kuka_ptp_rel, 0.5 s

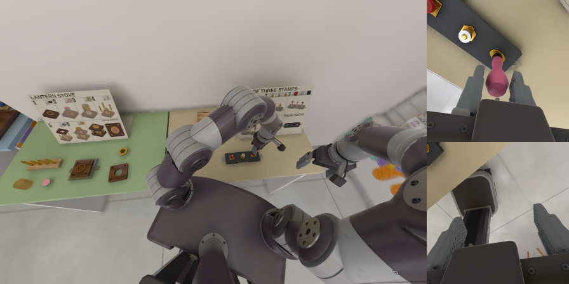R joints 19 -12 19 125 0 47 -20, 296 -272 276, 1 0 -100, 0 -100 0, 94. L joints -38 37 23 82 0 37 92, 413 -86 103, 0 -1 -100, 81 -58 1, 37. Torso joints 784. Base. Camera 5 20 783, 47 17 -87, 33 -94 0

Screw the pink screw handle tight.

L: PTP_REL {A1 0.13, A2 0.02, A3 0.16, A4 -0.18, A5 0.21, A6 0.07, A7 59.89}
